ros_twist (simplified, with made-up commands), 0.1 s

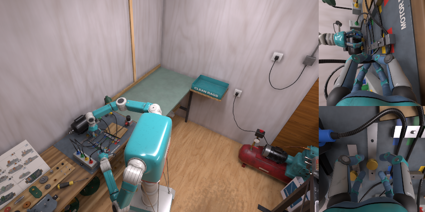R 579 -156 909, 1 1 -100, -44 90 0, 50, tips 0 -32 123, 31 0 123, 0 31 123, -31 0 123. L 421 9 919, 59 -73 -34, -74 -32 -59, 9, tips 0 11 123, 10 0 122, 0 -11 122, -12 0 123. Base. Camera -221 782 2226, 16 -74 -65, -97 -24 4

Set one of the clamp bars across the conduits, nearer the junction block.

right_twist: {linear: {x: 0.000, y: -0.001, z: -0.059}, angular: {x: 0.00, y: 0.00, z: 0.00}}
right_gripper: {position: 0.046}
right_thumb: {thumb_x: 0.000, thumb_y: 0.026, thumb_z: -0.005}
right_index: {index_x: -0.036, index_y: 0.000, index_z: -0.010}
right_middle: {middle_x: 0.000, middle_y: -0.036, middle_z: -0.004}
right_ring: {ring_x: 0.036, ring_y: 0.000, ring_z: -0.004}
left_twist: {linear: {x: 0.000, y: 0.000, z: 0.000}, angular: {x: 0.00, y: 0.00, z: 0.00}}
left_gripper: {position: 0.000}
left_thumb: {thumb_x: 0.000, thumb_y: 0.000, thumb_z: 0.000}
left_index: {index_x: 0.000, index_y: 0.000, index_z: 0.000}
left_middle: {middle_x: 0.000, middle_y: 0.000, middle_z: 0.000}
left_ring: {ring_x: 0.000, ring_y: 0.000, ring_z: 0.000}
cmd_vel: {linear: {x: 0.000, y: 0.000}, angular: {z: 0.00}}
